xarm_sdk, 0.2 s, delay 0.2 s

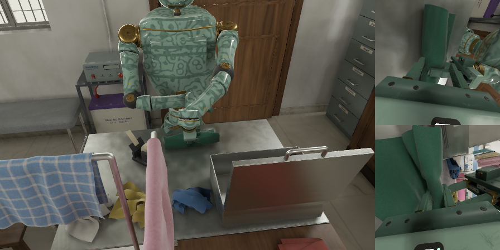R 487 56 47, 93 2 -37, 37 0 93, 25. L 497 32 71, -57 -1 -82, -82 -2 57, 62. Base. Camera 1381 25 769, -81 0 -59, 3 100 -3
right.set_servo_cartesian([486.9, 56.4, 46.7, 111.8, -0.3, 91.3])
right.set_gripper_position(190)
left.set_servo_cartesian([497.1, 31.6, 71.4, 145.3, 0.3, -88.6])
left.set_gripper_position(476)
base.move(0.0, 0.0, 0.0)

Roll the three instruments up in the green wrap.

right.set_servo_cartesian([486.7, 56.2, 47.3, 111.7, -0.2, 91.3])
right.set_gripper_position(114)
left.set_servo_cartesian([491.7, 32.1, 62.8, 145.3, 0.3, -88.5])
